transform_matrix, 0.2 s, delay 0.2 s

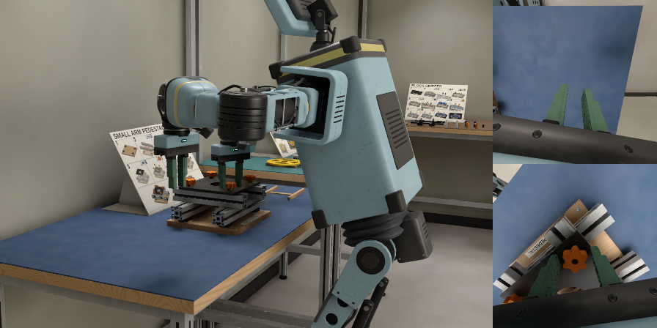R 328 65 141, 0 0 -100, 48 88 0, 46. L 302 414 212, 0 0 -100, 23 97 0, 22. Base. Camera -474 1698 525, 41 -89 -17, -91 -42 1
right matrix: -0.879 0.477 0.004 0.328 0.477 0.879 -0.003 0.065 -0.004 -0.001 -1.000 0.141; gripper: 0.046
left matrix: -0.973 0.233 -0.002 0.302 0.233 0.973 0.000 0.414 0.002 -0.001 -1.000 0.212; gripper: 0.022
base: 0.000 0.000 0.000

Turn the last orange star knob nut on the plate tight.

right matrix: -0.908 -0.418 0.005 0.328 -0.418 0.908 0.003 0.064 -0.006 0.000 -1.000 0.142
